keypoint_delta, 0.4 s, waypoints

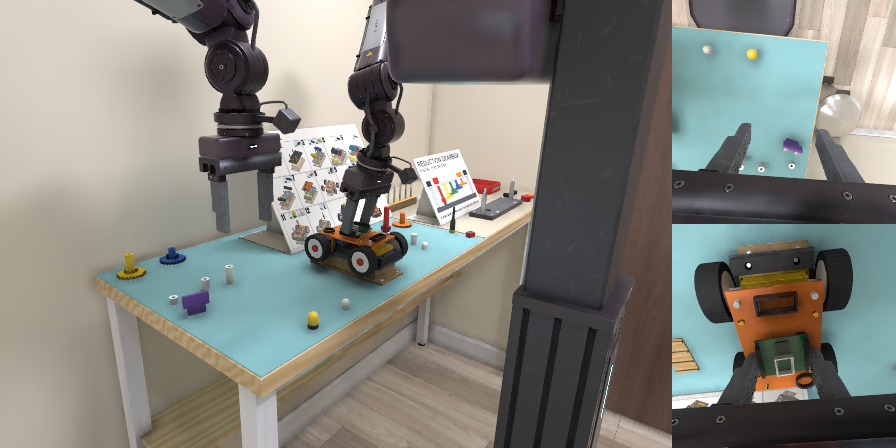R 43 266 872, -22 97 14, -64 -4 -77, 51. L -133 182 622, 0 100 0, -64 0 -77, 67. Base. Camera 364, 0 29 96, 100 -1 0

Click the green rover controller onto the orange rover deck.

R499504500495499492509501508 L500500500 B500499500
